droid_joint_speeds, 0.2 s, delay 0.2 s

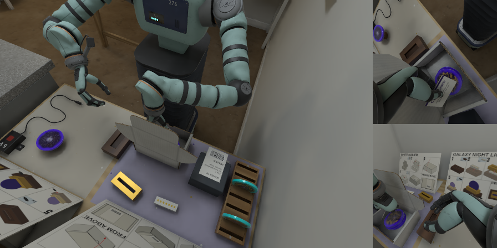R joints 50 44 -32 116 81 -79 101, 490 -43 207, -16 70 -70, 98 5 -17, 28, tips 12 19 104, 18 59 106, 3 60 105. L joints 61 40 -47 101 104 -134 29, 486 179 119, 4 70 -72, -26 70 66, 0, tips 13 -34 105, 14 -43 105, 3 -42 104. Torso joints 249. Base. Camera 792 312 704, -54 -11 -84, -36 93 10

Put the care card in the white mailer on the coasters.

[0.00, 0.00, 0.00, 0.00, 0.00, 0.00, 0.00, 0.66, 0.000, 0.000, 0.000, 0.000, 0.000, 0.000, 0.000, 0.000, 0.000, -0.14, -0.08, 0.00, -0.07, -0.27, 0.15, -0.16, 1.00, 0.000, 0.000, 0.000, 0.004, 0.011, -0.003, 0.001, -0.005, 0.004, 0.000, 0.000, 0.000, 0.00]
